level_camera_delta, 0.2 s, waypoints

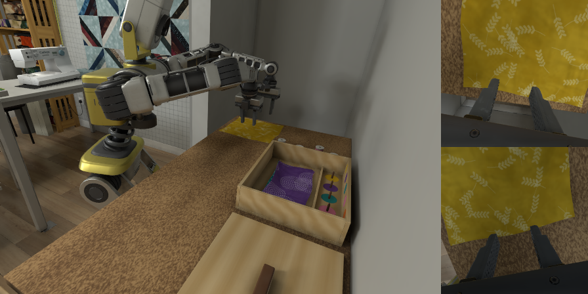R 142 362 1002, 8 98 15, 87 0 -50, 45. L 248 362 1166, 0 100 0, -87 0 50, 44. Base. Camera 1241, 2 44 90, 100 -5 0

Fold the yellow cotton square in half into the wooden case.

R494518514503497498500 L488516520501499500500 B500500500
